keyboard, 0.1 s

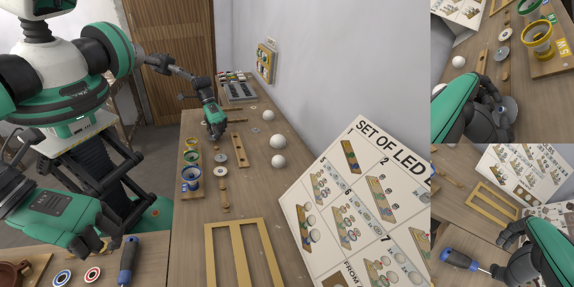R -224 342 200, 1 100 0, 100 -1 -1, 32, tips 15 23 124, 24 71 125, 6 70 125, -10 40 66, -22 39 59. L -33 484 721, 0 100 0, -48 0 87, 13, tips 17 -27 106, 17 -66 108, 6 -44 75, -10 -40 66, -22 -39 60. Base. Camera 1297, -3 58 81, 100 6 0

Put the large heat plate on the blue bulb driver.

L> f1 x1
